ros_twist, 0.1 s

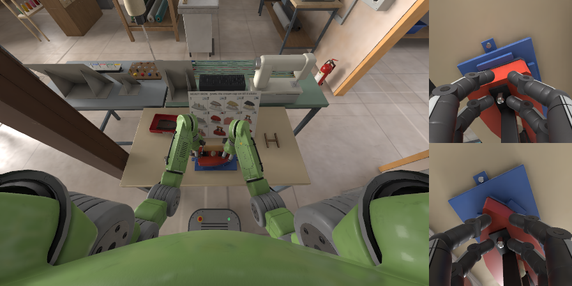R 450 -77 90, 3 10 -99, -93 38 1, 21, tips 18 -18 146, 18 18 147, -18 16 147, -18 -16 146. L 461 89 91, -5 -11 -99, 93 -37 0, 15, tips 18 16 147, 18 -15 147, -18 -16 147, -18 16 147. Base. Head 0 60. Camera 99 0 827, 50 0 -87, 0 -100 0

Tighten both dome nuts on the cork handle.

right_twist: {linear: {x: 0.032, y: 0.003, z: -0.001}, angular: {x: -0.02, y: 0.02, z: 2.18}}
right_gripper: {position: 0.018}
right_thumb: {thumb_x: 0.000, thumb_y: 0.013, thumb_z: -0.005}
right_index: {index_x: 0.000, index_y: 0.000, index_z: 0.000}
right_middle: {middle_x: 0.000, middle_y: 0.000, middle_z: 0.000}
right_ring: {ring_x: 0.000, ring_y: 0.000, ring_z: 0.000}
left_twist: {linear: {x: -0.046, y: -0.007, z: 0.000}, angular: {x: -0.01, y: 0.00, z: 2.18}}
left_gripper: {position: 0.015}
left_thumb: {thumb_x: 0.000, thumb_y: 0.000, thumb_z: 0.000}
left_index: {index_x: 0.000, index_y: 0.000, index_z: 0.000}
left_middle: {middle_x: 0.000, middle_y: 0.000, middle_z: 0.000}
left_ring: {ring_x: 0.000, ring_y: 0.000, ring_z: 0.000}
cmd_vel: {linear: {x: 0.000, y: 0.000}, angular: {z: 0.00}}
head: {pan: 0.00, tilt: 0.00}
